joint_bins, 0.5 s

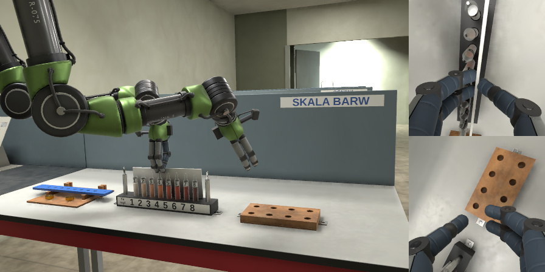R joints 20 1 97 49 -65 86, 596 -318 167, 49 -9 -87, -52 -83 -21, 21, tips 0 -20 145, 12 19 146, -12 19 147. L joints -36 13 84 -31 -78 -116, 509 -35 126, -5 -6 -100, 90 43 -7, 0, tips 0 8 145, 12 -7 146, -12 -8 147. Torso joints 767. Base. Camera -157 -962 363, 67 73 -12, 73 -68 -4

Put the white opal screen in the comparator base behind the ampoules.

128 128 128 128 128 128 43 128 128 128 128 128 128 128 128 128 127 130 113 125 137 134 0 128 128 128 128 128 128 128 128 128 128 128 128 128
